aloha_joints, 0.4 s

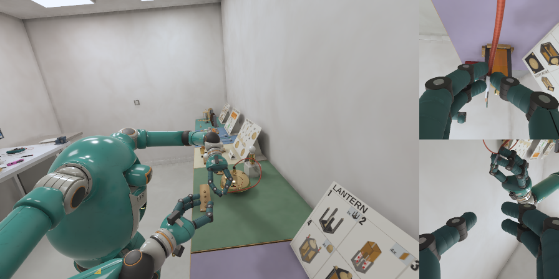R joints -9 80 12 122 -8 28 -3, 421 -263 298, 57 82 -1, -82 57 1, 28, tips 0 -23 146, 12 22 147, -12 22 147. L joints 83 36 -55 93 -86 55 70, 490 -116 235, 7 -76 -65, 100 7 3, 2, tips 0 10 146, 12 -9 149, -12 -10 147. Torso joints 473. Base. Camera 453 -738 643, 1 95 -30, 99 -5 -10
[1.452, 0.637, -0.968, 1.616, -1.504, 0.961, 1.214, 0.01, 0.000, 0.010, 0.146, 0.012, -0.009, 0.149, -0.012, -0.010, 0.147, -0.159, 1.401, 0.202, 2.123, -0.139, 0.495, -0.060, 0.22, 0.000, -0.023, 0.146, 0.012, 0.022, 0.147, -0.012, 0.022, 0.147, 0.473, 0.000, 0.000, 0.000]

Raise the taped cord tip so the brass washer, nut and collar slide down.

[1.481, 0.536, -1.076, 1.510, -1.485, 1.099, 1.007, 0.00, 0.000, 0.005, 0.144, 0.012, 0.000, 0.145, -0.012, -0.007, 0.145, -0.159, 1.401, 0.202, 2.123, -0.139, 0.496, -0.060, 0.22, 0.000, -0.023, 0.146, 0.012, 0.022, 0.147, -0.012, 0.022, 0.147, 0.473, 0.000, 0.000, 0.000]
